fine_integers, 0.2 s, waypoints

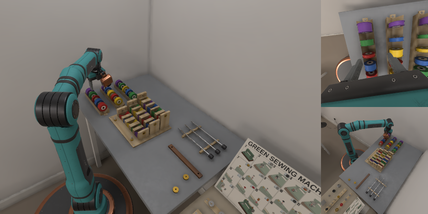R 161 562 132, -5 10 -99, 87 49 1, 72. Camera 246 -585 811, 24 76 -61, 96 -26 6
16071,56206,13167,-15310,-26338,-1020,7200

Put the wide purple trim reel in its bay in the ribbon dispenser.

12054,61322,11128,-16660,-25228,-1186,7200
